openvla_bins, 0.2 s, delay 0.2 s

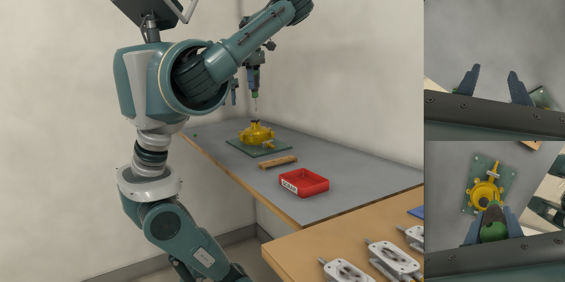R 157 -208 1075, 10 95 28, -57 29 -77, 33. L 84 -192 1462, 12 95 29, 84 6 -55, 50. Base. Camera 380, -11 -95 -29

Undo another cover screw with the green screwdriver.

135 126 130 137 207 153 0 128 128 128 128 128 128 117 128 128 128
